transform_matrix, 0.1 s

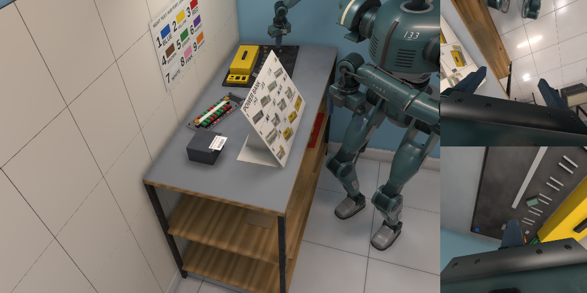R 68 -685 84, -2 -15 -99, 98 -20 1, 0. L 411 67 223, 0 0 -100, 0 100 0, 110. Base. Camera 1204 698 1044, -33 -66 -68, -83 55 -13
right matrix: 0.195 0.981 -0.024 0.068 0.969 -0.196 -0.149 -0.685 -0.151 0.005 -0.989 0.084; gripper: 0.000
left matrix: -1.000 -0.001 -0.001 0.411 -0.001 1.000 -0.001 0.067 0.001 -0.001 -1.000 0.223; gripper: 0.110
base: 0.000 0.000 0.000

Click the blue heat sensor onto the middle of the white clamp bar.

right matrix: 0.428 0.900 -0.081 -0.004 0.883 -0.435 -0.177 -0.697 -0.195 0.004 -0.981 0.082
left matrix: -1.000 -0.001 0.000 0.411 -0.001 1.000 0.000 0.067 0.000 0.000 -1.000 0.223
